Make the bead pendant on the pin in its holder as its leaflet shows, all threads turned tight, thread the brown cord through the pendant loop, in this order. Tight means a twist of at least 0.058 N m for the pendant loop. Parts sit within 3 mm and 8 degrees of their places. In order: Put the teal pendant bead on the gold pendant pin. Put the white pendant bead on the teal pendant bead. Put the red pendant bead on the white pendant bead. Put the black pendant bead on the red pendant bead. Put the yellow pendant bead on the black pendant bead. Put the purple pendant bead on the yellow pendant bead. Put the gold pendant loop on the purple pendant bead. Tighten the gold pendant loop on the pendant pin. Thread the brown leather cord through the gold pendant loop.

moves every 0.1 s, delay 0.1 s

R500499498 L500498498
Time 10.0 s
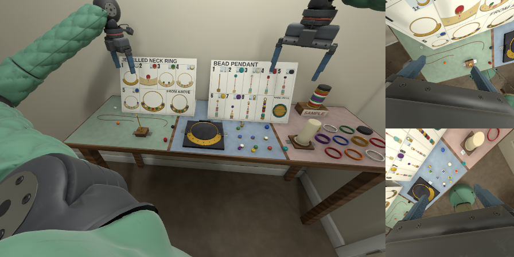C541 R578542365500600500578500438110e654506265 L422558424500600500578500437110e341557344 E538541

R501498498 L502498499
R502498497 L504498500 B500500502
R504499496500501500500 L506498500500501500500 B500500504
R506499495 L507498501 B500500505
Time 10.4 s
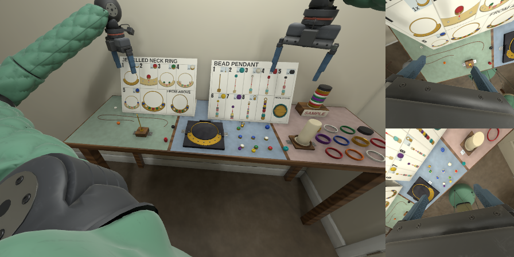C541 R579542364500600500578500437110e654506264 L423558424500600500578500437110e342557345 E538541

R508498494500502500500 L510498502500502500500 B500500507
R510498493 L513498502 B500500509
R511499492501502500500 L516498503501502500500 B500500511
R512499490501503500500 L519498504501503500500 B500500512
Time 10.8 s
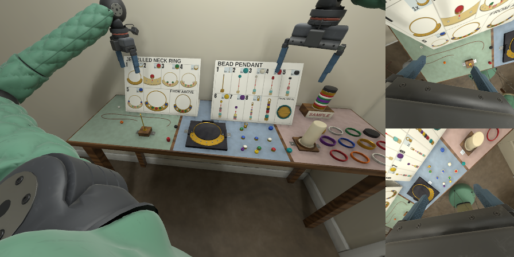C541 R582542362500600500576500436110e656507261 L428558426500600500576500435110e344556348 E538541

R514498489500503500500 L520498504500503500500 B500500514
R516498488500503500500 L523498505500503500500 B500500516
R516499488500503500500 L524498506500503500500 B500500516
R518499486500503500500e507502489 L526498505500503500500 B500500517
